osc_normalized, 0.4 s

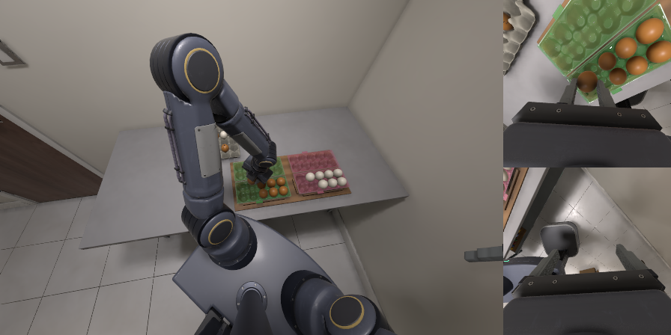R 326 -397 1156, 0 0 -100, 0 -100 0, 110. L 313 233 925, 1 22 -97, -2 -97 -22, 37. Base. Head 35 58. Camera 28 39 1567, 43 30 -85, 57 -82 0

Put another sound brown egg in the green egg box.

[0.000, 0.000, 0.000, 0.000, 0.000, 0.000, -1.00, 0.001, 0.004, -0.098, 0.000, 0.000, 0.000, 0.37, 0.000, 0.000, 0.000, 0.000, 0.000]
